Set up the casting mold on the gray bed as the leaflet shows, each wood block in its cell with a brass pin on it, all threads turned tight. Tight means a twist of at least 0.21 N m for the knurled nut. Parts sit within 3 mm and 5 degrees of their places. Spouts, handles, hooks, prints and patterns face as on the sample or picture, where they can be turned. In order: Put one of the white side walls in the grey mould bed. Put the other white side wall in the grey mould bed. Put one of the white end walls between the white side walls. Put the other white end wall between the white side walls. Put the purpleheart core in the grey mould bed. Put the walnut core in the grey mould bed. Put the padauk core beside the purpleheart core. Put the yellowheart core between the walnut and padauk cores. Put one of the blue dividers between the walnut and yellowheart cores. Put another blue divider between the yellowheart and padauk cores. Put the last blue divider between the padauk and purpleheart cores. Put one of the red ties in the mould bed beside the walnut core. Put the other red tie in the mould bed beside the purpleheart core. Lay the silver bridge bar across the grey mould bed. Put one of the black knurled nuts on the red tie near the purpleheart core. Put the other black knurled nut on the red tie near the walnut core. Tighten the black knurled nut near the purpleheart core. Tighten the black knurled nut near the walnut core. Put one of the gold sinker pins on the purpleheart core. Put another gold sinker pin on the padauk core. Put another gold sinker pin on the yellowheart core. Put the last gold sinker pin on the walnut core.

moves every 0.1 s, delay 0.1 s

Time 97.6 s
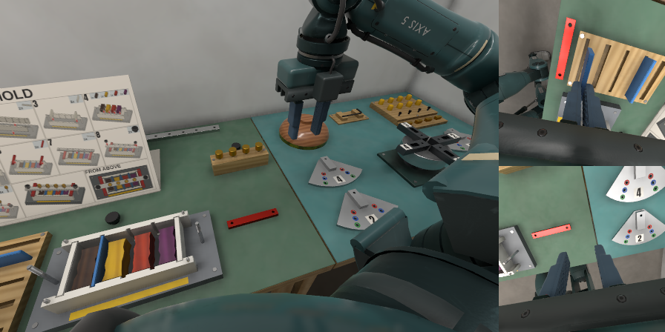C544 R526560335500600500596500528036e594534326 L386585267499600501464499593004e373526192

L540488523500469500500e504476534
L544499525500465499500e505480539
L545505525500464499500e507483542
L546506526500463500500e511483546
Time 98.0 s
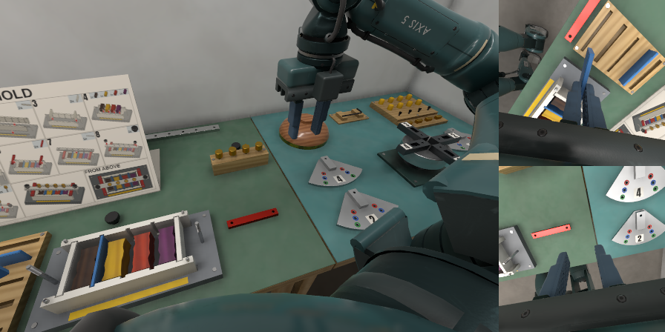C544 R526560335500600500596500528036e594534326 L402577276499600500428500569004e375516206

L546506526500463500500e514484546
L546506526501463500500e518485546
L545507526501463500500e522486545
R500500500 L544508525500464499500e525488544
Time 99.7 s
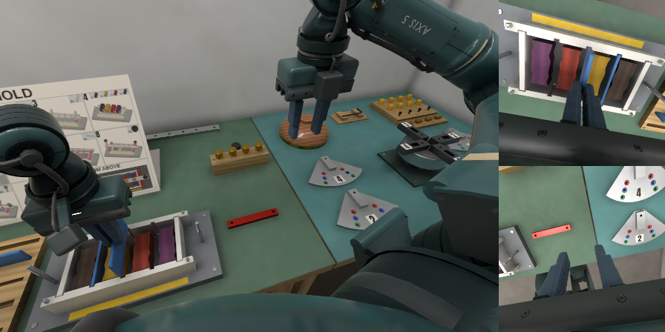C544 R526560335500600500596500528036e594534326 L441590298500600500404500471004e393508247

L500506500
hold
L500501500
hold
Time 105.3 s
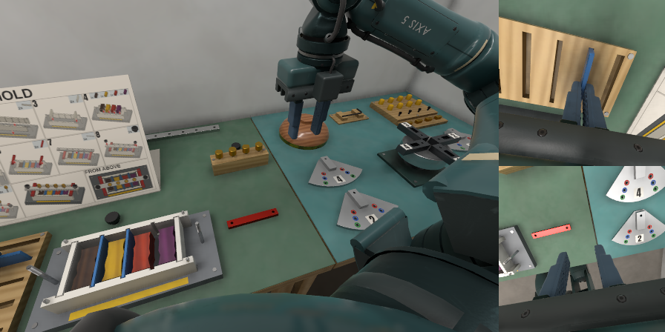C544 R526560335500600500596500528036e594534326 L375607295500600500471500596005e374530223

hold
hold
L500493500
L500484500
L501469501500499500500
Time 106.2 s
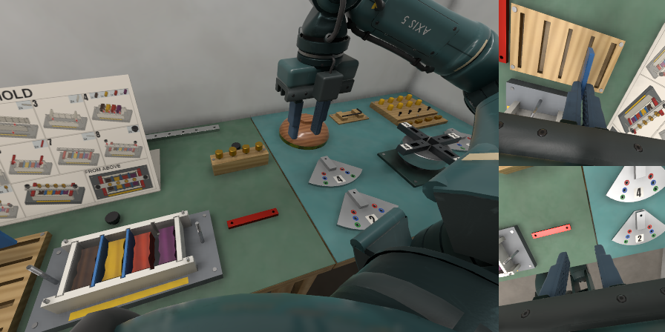C544 R526560335500600500596500528036e594534326 L380587296500600501461499592004e375523221

L555480504500468499500
L560489504500465499500
L561493504500464500500
L562494505500464500500e517480525
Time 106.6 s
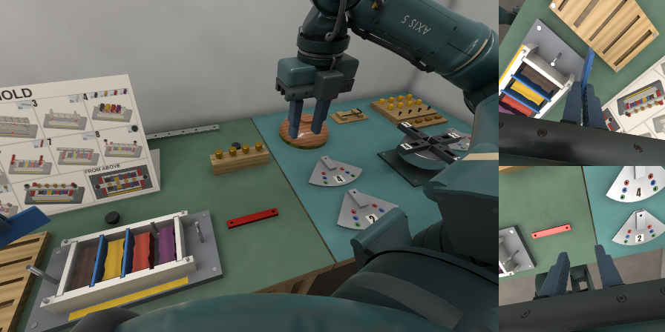C544 R526560335500600500596500528036e594534326 L403578297500600501423499564004e378514225

L562494505500463499500e521478527
L561494504500463499500
L560496504500464500500
L558501504500466500500
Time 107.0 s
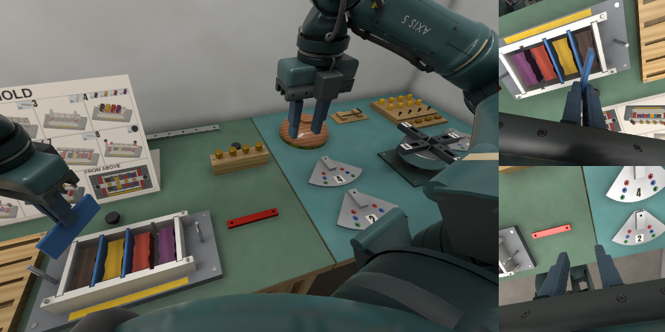C544 R526560335500600500596500528036e594534326 L430576299499600501401499515004e387505237

L553509504500468499500
L539521503500476499500
L524529502500484500500e518502521
L512526501500492500500e511504514
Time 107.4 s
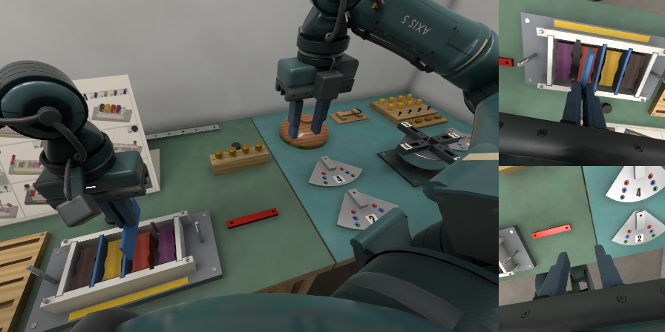C544 R526560335500600500596500528036e594534326 L449580301499600500403499478004e399501250

L505519500501497500500
L501509500
hold
hold
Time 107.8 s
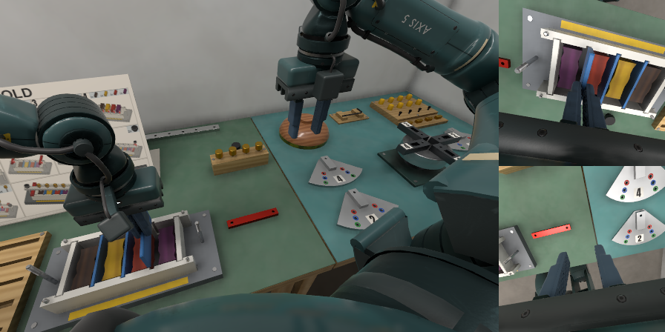C544 R526560335500600500596500528036e594534326 L453589301499600501404499470004e403502254

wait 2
L500502501500500499500
L500505501
L500507501500500499500
L500507500
L500507500
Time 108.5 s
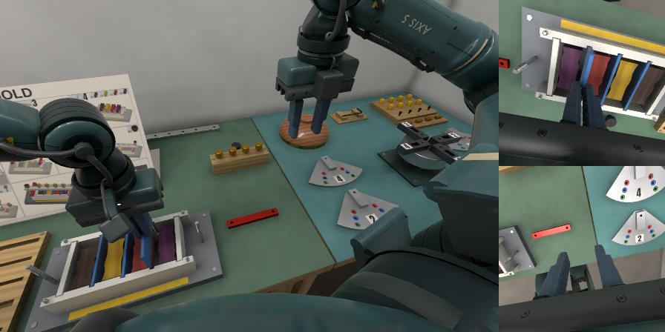C544 R526560335500600500596500528036e594534326 L453591301500600501404500470004e402503255

L500506500
L500504500
hold
hold
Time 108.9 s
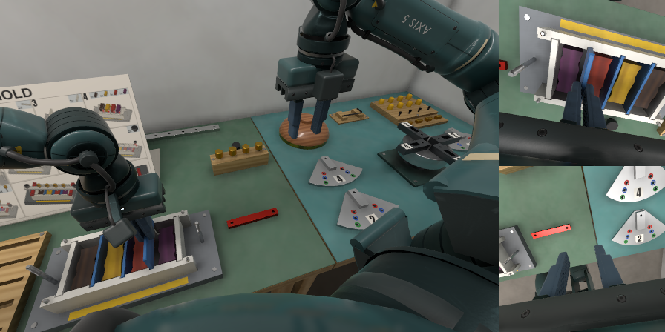C544 R526560335500600500596500528036e594534326 L453593301500600501404501470004e402505256

hold
L500505500
L500511500
L500517500
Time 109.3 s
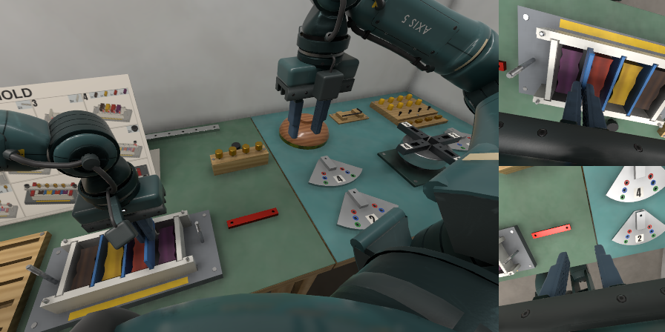C544 R526560335500600500596500528036e594534326 L453595301500600501404500471004e402505256

L500519500
L500516500
L500510500
L500504500
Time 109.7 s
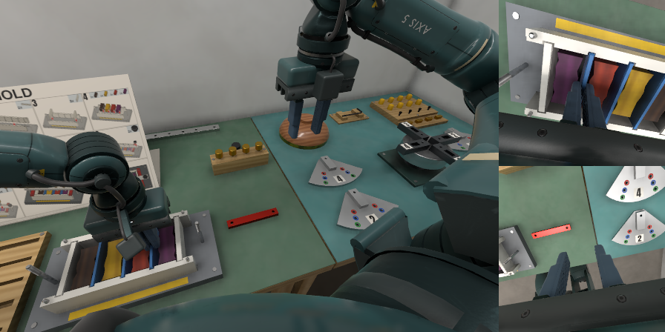C544 R526560335500600500596500528036e594534326 L453602301500600501404500470004e403509259

L500501500500500500515
hold
hold
hold
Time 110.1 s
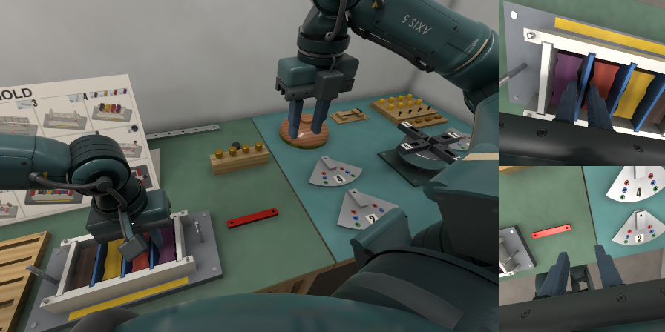C544 R526560335500600500596500528036e594534326 L453602301500600501404500471015e403509259

hold
hold
hold
L500494499
L498486498500501500500
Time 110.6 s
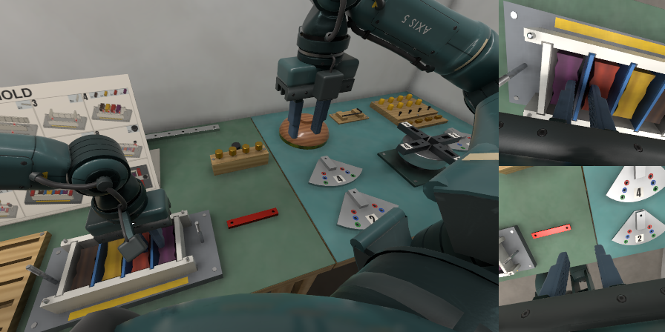C544 R526560335500600500596500528036e594534326 L453602301500600501404500471019e403509259

L492476495500506500500
L485471490500512500500
L472477480500520500500
L461487472500528500507e467498458
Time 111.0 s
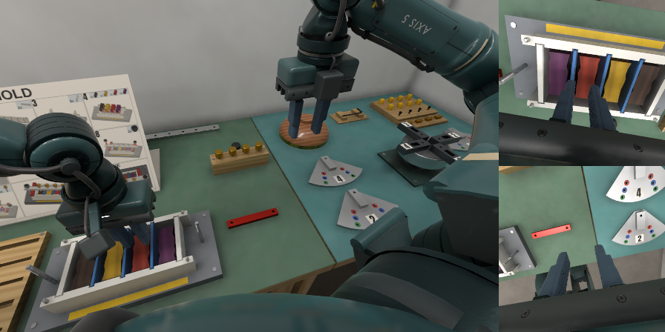C544 R526560335500600500596500528036e594534326 L448592298500600501401500483019e399505253

L454498467500533500500e464505452
L452505465500534500500e466512449
L451508464500535501500
L451508465500536501500
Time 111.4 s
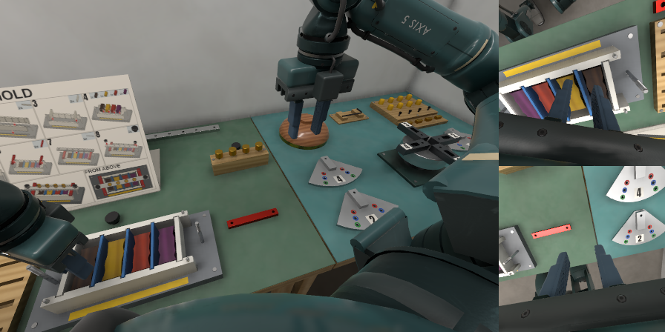C544 R526560335500600500596500528036e594534326 L428592284501600501405500530026e384507233

L451508465500536500500e476529438
L451509465500536500500e482535437
L451510466500536501500e489538438
L452510467500534501500
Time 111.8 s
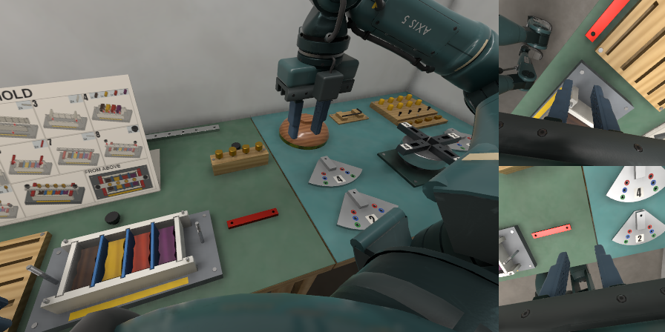C544 R526560335500600500596500528036e594534326 L409595270501600501429500570026e374520206

L460513472500529501500
L469516478500523501500e504522468
L480516487500514501500e503515483
L490514494500507501500e501508493
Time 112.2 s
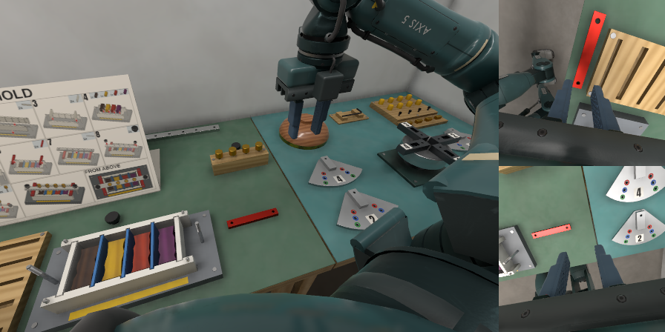C544 R526560335500600500596500528036e594534326 L390601257501600501467500594026e374532185

L497508499
L499502500
hold
L500500500
L500501500
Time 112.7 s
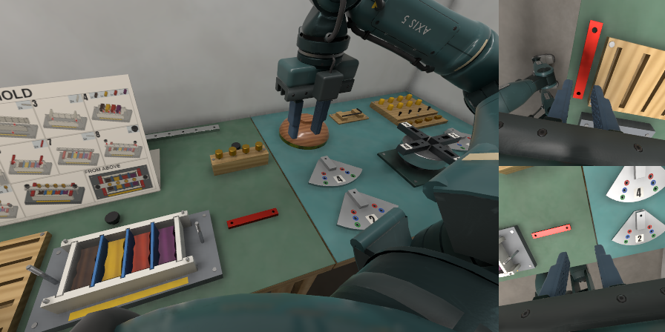C544 R526560335500600500596500528036e594534326 L389604256500600501471499596026e374534183

L500506499
L499512499
L498516499
L499517499
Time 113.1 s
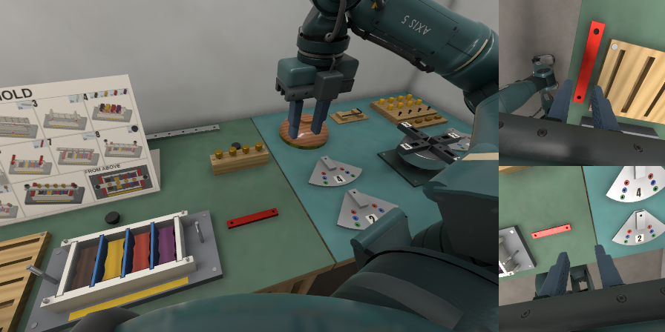C544 R526560335500600500596500528036e594534326 L389608256500600501471499596026e374535184

L500516499
L500514500
L500512500
L500510500e499506501
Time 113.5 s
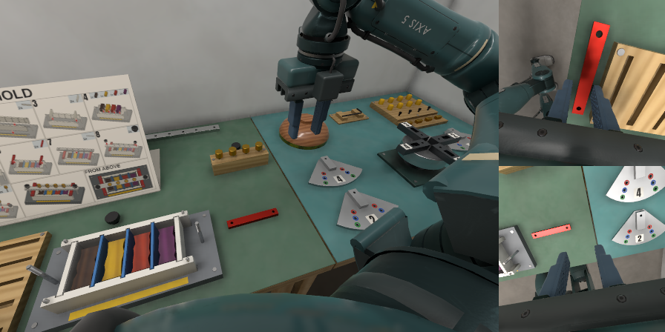C544 R526560335500600500596500528036e594534326 L388614256500600501471499596026e373536185

hold
hold
L499500500
L500500500
L500500500500500499473
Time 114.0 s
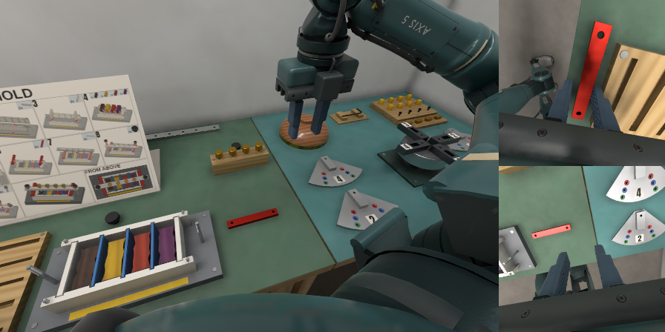C544 R526560335500600500596500528036e594534326 L388616255500600501471499596026e373538185

hold
hold
hold
hold
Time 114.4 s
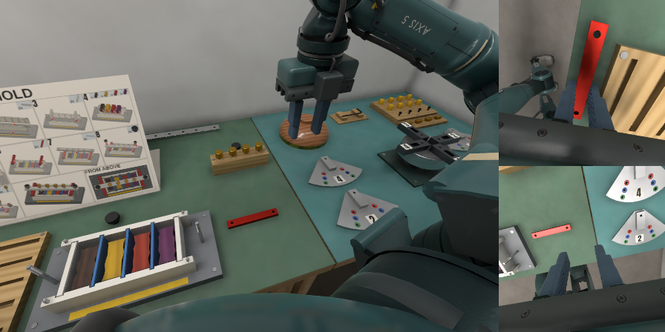C544 R526560335500600500596500528036e594534326 L388617255501600501471500596017e373538185

hold
L500493500
L501485501500502500500
L506475506500509501500
L511468511499517501500
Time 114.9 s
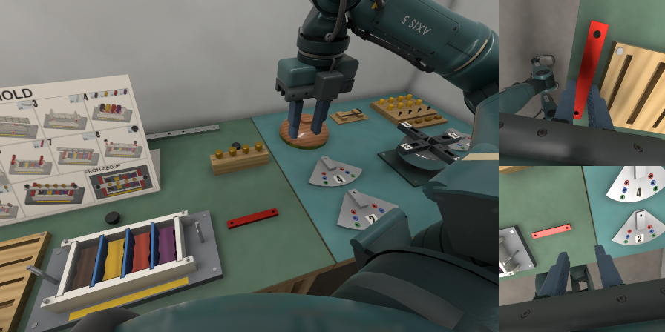C544 R526560335500600500596500528036e594534326 L388613256501600501472499596017e373537184

L516467518499526500500
L520472523500533499500
L522476525500537500500e497483533
L522478525500538500500e498482532
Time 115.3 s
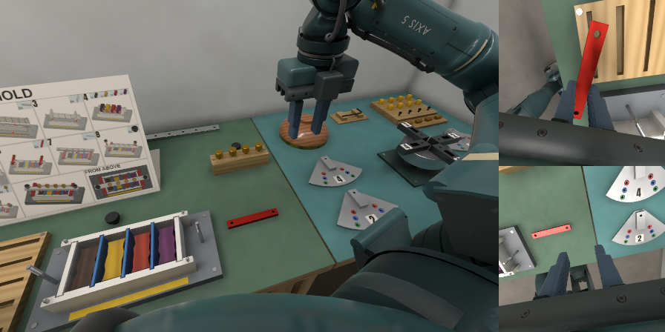C544 R526560335500600500596500528036e594534326 L396599264501600500515500599017e372533192

L523478524500537500500e500484532
L523479524500537499500e502486533
L522479525500537500500e503487532
L522480525501537500500e506488533
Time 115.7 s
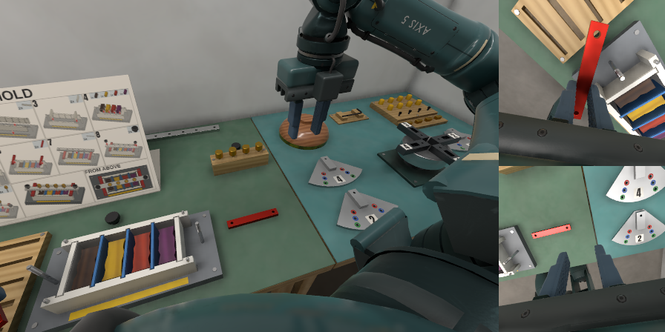C544 R526560335500600500596500528036e594534326 L406590275501600499566500575017e372526207

L521487523501534500500e506491530
L518496520500531499500e506496528
L512512514500522499500
L507525508500512500500
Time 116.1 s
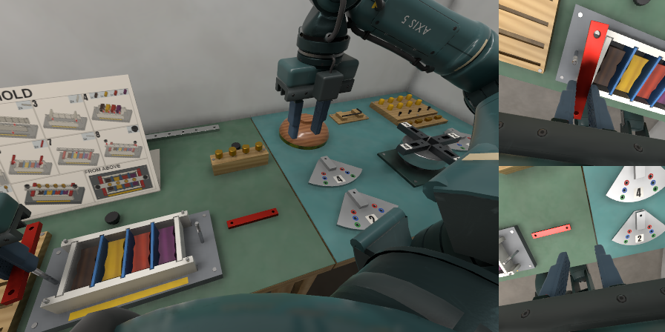C544 R526560335500600500596500528036e594534326 L415585284501600499593500535017e375522220

L503526502
L501518500
L500509500
L500503500
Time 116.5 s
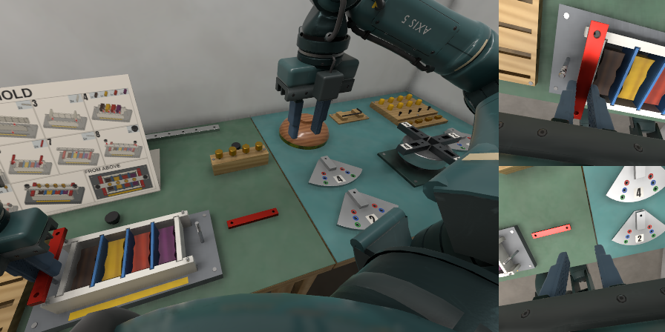C544 R526560335500600500596500528036e594534326 L416594286500600499596500529017e375526224

hold
hold
L499502499501501500500
L498505498
L499508498
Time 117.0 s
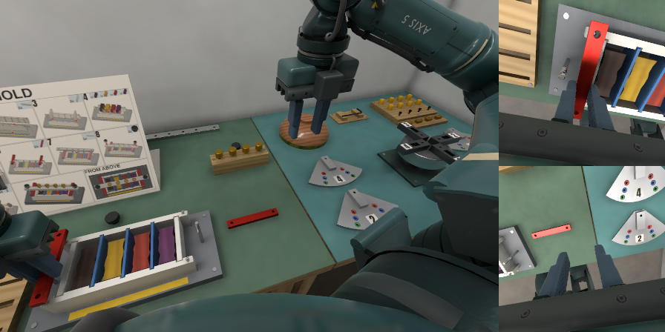C544 R526560335500600500596500528036e594534326 L416596285500600499596500529017e375526224

L499508500
L500508500
L500507500
L500504500
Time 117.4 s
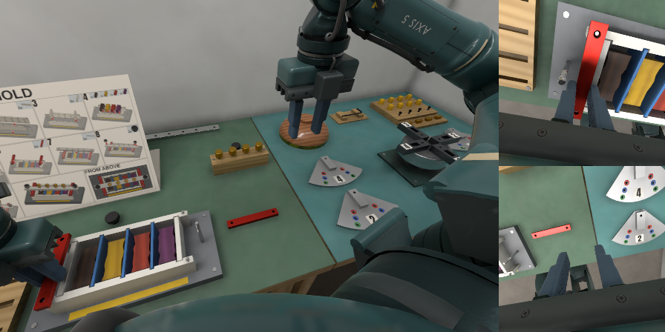C544 R526560335500600500596500528036e594534326 L416599285500600500596500529017e374528224

hold
hold
L500502500501500500510
hold
hold
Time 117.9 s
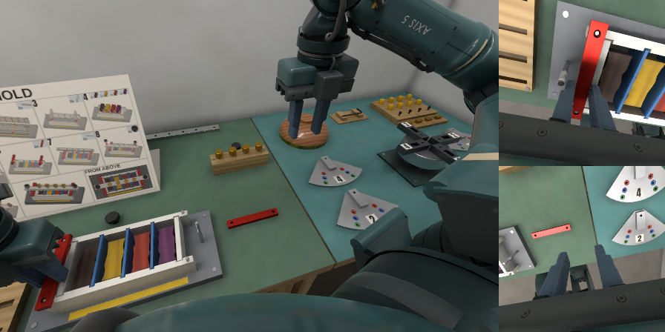C544 R526560335500600500596500528036e594534326 L416600285500600499596500529025e374528224

hold
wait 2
R497503499500504500506 L500494500
R494508498500509500500 L499485500
R490515495500517500500 L498471498e501485493
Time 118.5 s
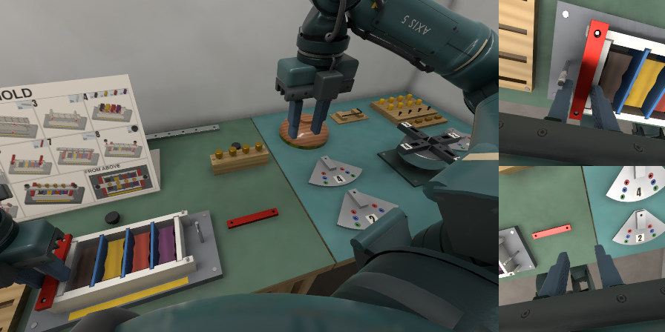C544 R525560335500600500597500526036e594534326 L416599285500600500596500529027e374528224

R485521493500524500500 L495459494500499500500e501481487
R482526492500531500500 L490452485500496500500e499483475
R479529491500534501500 L485451476499494500500e498486466
R478530491501536501500 L479455467499492500500e498491457
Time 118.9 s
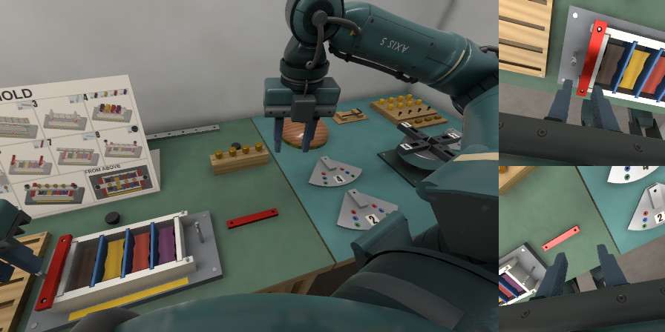C544 R519569332500600499600500492042e590536328 L413583282500600500595499531027e374522217

R478530490501536500500 L475461462500491500500
R478530490500536500500 L473466459500490500500
R478530491500536501500 L472469459499490500500
R479532491501537501500 L475477462499491500500
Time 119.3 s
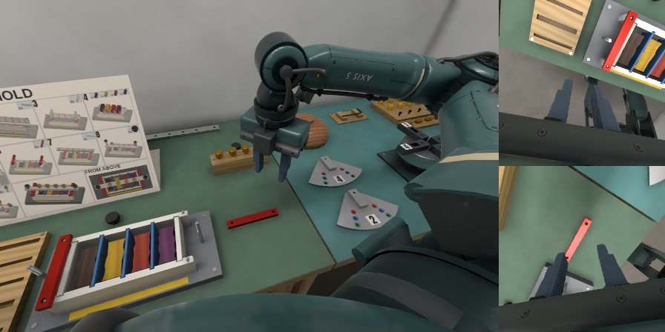C544 R510583328500600500582499442042e583539333 L403565266501600501590499543027e374521197

R480533491501535501500e479510509 L480487469499492500500
R482533492500531501500e481511507 L486498480499495500500
R485531494500525501500e486510506 L493506490499497500500
R491524496500515500500e490509503 L498507497e501504496
